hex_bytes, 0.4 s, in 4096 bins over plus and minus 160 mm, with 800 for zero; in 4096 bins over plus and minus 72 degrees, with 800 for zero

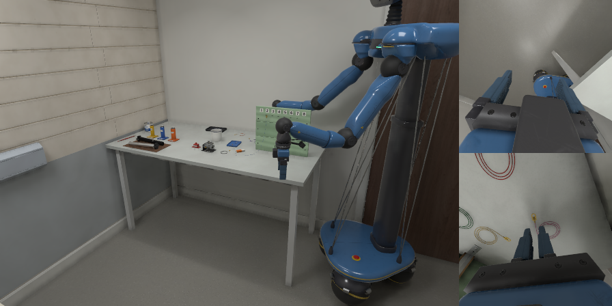R 354 672 2121, 7 99 -12, 85 0 53, 16. L 232 582 1261, 0 100 0, 9 0 100, 94. Base. Camera 716, -1 36 93, 100 2 0

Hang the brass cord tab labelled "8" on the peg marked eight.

80D81B936800800800D4A800800800800800800000800800800
